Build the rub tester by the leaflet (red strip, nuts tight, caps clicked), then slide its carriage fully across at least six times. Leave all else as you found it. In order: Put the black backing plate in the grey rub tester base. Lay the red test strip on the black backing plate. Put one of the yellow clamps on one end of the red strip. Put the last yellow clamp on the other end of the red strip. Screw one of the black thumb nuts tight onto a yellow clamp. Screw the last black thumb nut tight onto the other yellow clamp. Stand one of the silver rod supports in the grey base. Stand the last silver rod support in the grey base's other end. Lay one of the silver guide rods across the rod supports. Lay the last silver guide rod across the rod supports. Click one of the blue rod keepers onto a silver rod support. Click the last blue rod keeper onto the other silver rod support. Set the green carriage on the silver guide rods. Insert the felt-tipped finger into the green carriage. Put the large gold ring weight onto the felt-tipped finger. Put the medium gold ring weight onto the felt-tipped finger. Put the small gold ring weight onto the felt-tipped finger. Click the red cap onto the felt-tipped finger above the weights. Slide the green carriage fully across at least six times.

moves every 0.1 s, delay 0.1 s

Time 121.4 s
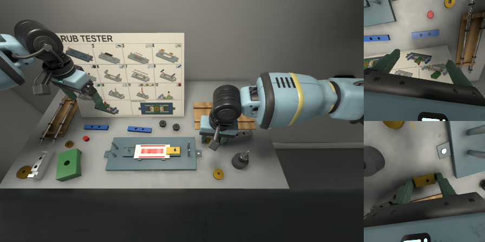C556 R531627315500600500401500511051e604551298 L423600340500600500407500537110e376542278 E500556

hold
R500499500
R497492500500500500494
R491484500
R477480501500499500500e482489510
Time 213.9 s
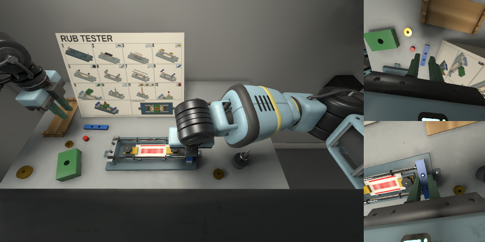C556 R509613304499598521600500501017e586565301 L409600329500600500504500600022e367535264 E500556

hold
hold
hold
hold
R500498500499500500515
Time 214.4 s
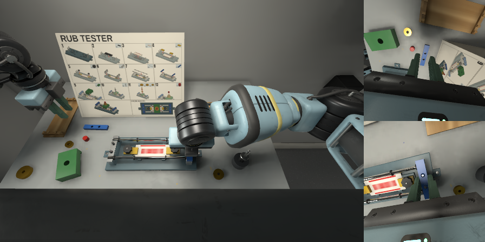C556 R509613304499598521600500501017e586565301 L409600329500600500503500600022e367535264 E500556

hold
hold
hold
R500496499 L503505501
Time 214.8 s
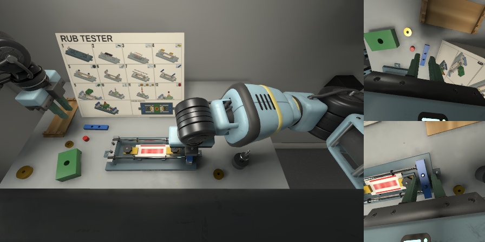C556 R509613304499598521600501501032e586564301 L409600329500600500503500600022e367535264 E500556

R500487499500499500500 L509512503
R509481498499496499496 L517522505500500500510e509502515
R524478496496492498500 L525532506
R537480494495488498500 L525534505
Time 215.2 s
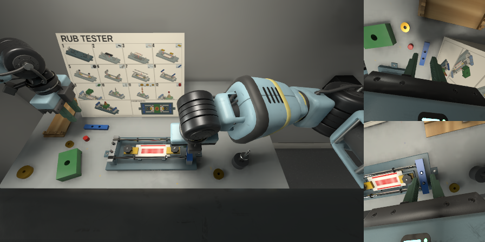C556 R514606303499598518600499507028e591560301 L416609331500600500504500600032e371537270 E500556

R544485492494485497500e544484488 L516530502
R546487491493484497500 L506519501
R546488491492484498500 L501509500
R547489492493484498500
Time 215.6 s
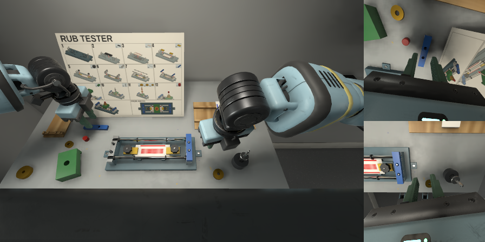C556 R530600300499599510596498527028e605555296 L420617331500600500503500600032e373540274 E500556

R549491491493484498500
R543495491494486499500
R531503493496490499500
R517507495498494499500
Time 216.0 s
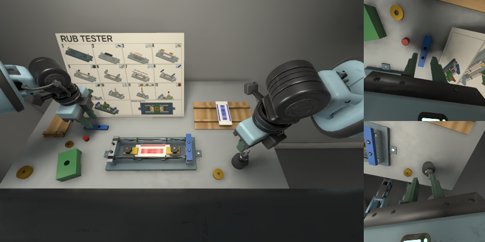C556 R550598296500600501587500549028e626552281 L420618331500600500503500600032e373540274 E500556

L500500500
R501501500
hold
hold
L500506500500501500500
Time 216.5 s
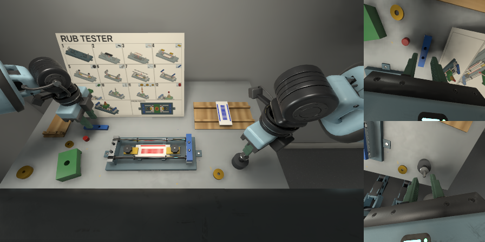C556 R552599295500600500586500550028e627552280 L420617331500600500503500600032e373540274 E500556

L500513500
L499519500
L499520500
L500516500
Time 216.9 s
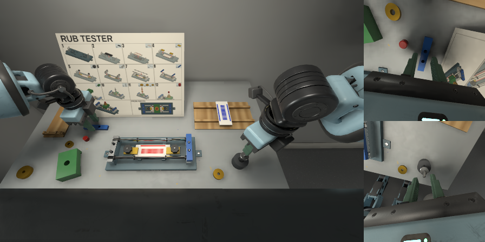C556 R552599295500600500586500550028e627552280 L420624331500600500504500600032e374542275 E500556

L500511499500500500468
hold
L500501500
hold
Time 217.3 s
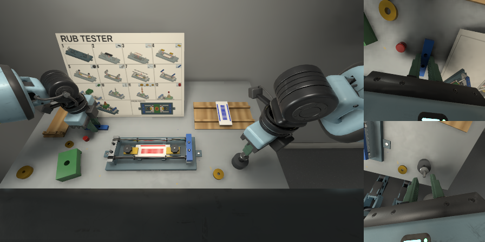C556 R552599295500600500586500550028e627552280 L420627331500600500504500600017e375544275 E500556

L500499500500501500500
L501492499500505500500e499493499
L504483496500510500500
L510478489500520500500
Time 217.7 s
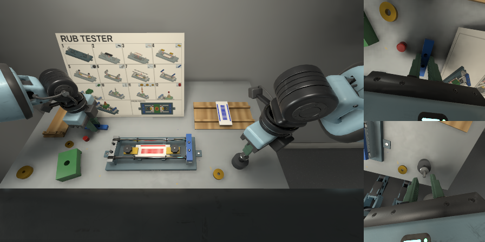C556 R552599295500600500586500550028e627552280 L421625331500600500509500600017e374543275 E500556

L516478481500529500500
L520479477500534500500
L520481477499536500500
L521481479499537500500e500490500
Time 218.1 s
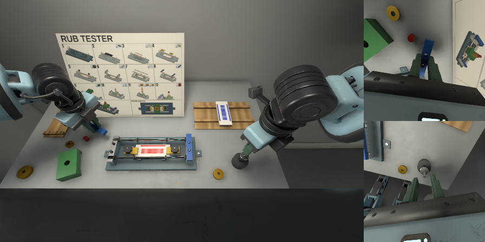C556 R552599295500600500586500550028e627552280 L427616323500600501550499587017e372539273 E500556

L521481480499536500500e502489502
L522484479499536500500e504492504
L524488478500536500500e504494505
L526492476500536500500e505495507
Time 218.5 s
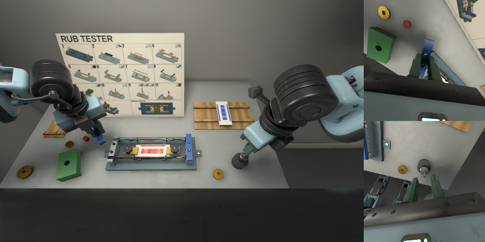C556 R552599295500600500586500550028e627552280 L437609314500600500588500548017e373535273 E500556

L526494477499534500500
L521500482499527500500
L514507487499518500500
L507506493500510500500
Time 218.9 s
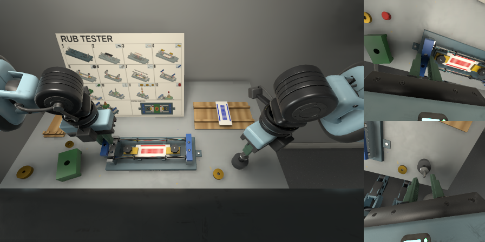C556 R552599295500600500586500550028e627552280 L447608304499600500600501503017e376535278 E500556

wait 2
L500500500
hold
L500503500500499499500
L500505501
